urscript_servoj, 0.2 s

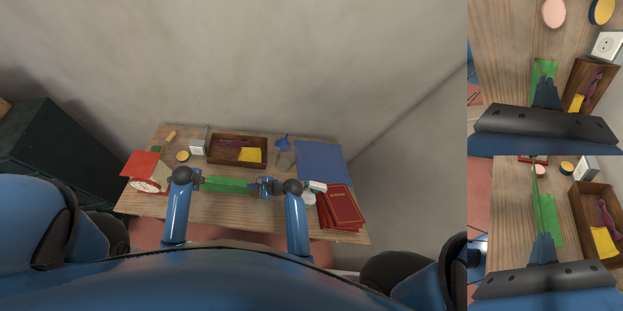R joints -6 -13 119 40 -84 92, 404 -37 163, 25 67 -70, 94 0 33, 2. L joints 0 -14 131 0 -96 -91, 403 216 165, 34 0 -94, 94 -1 34, 2. Torso joints 825. Base. Camera 100 8 879, 55 7 -83, 12 -99 0
servoj([-0.1079, -0.2242, 2.0757, 0.6978, -1.4607, 1.6060]) # right
rq_move(250) # right
servoj([0.0016, -0.2506, 2.2793, 0.0030, -1.6837, -1.5824]) # left
rq_move(250) # left
set_torso([0.825])
set_base([0.000, 0.000, 0.0000])

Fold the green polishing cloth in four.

servoj([-0.1119, -0.2605, 2.0649, 0.6973, -1.4459, 1.5984]) # right
rq_move(252) # right
servoj([0.0004, -0.2927, 2.2689, 0.0009, -1.6589, -1.5824]) # left
rq_move(255) # left
